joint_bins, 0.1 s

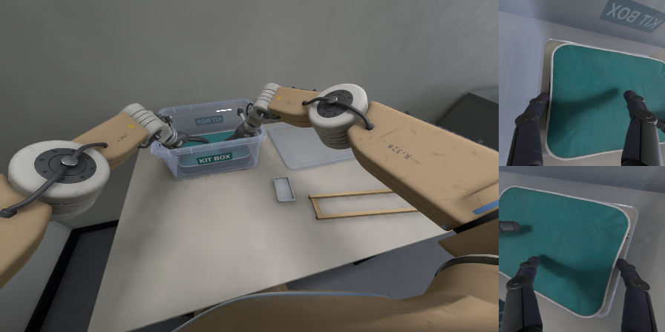R joints 92 -1 -128 32 -33 25 -137, 652 -111 847, 41 31 -86, 28 -94 -20, 122, tips 0 -74 146, 0 64 150. L joints 88 -11 -135 18 -32 26 -115, 671 86 851, 50 -24 -83, 2 -96 29, 120, tips 0 75 146, 0 -62 151. Torso joints 453. Base. Head -15 48. Camera 103 -20 1321, 64 -17 -74, -26 -97 0

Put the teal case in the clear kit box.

129 129 129 131 128 127 128 211 128 128 128 128 129 128 128 129 133 129 126 125 124 202 128 128 128 128 126 128 128 128 128 128 128 128
